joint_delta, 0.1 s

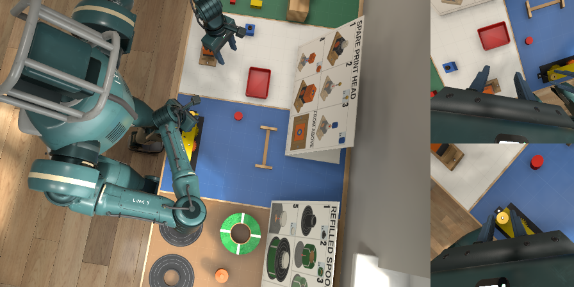R joints 79 6 -109 120 46 -68 -110, 287 101 70, 25 36 -90, 82 -57 0, 33. L joints 76 84 -79 132 -100 70 20, 379 290 175, 31 -17 -94, -49 -87 -1, 54. Torso joints 372. Base. Camera 424 -274 1368, -3 22 -98, 99 16 1

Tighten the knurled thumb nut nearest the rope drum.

R504494504491523498491505
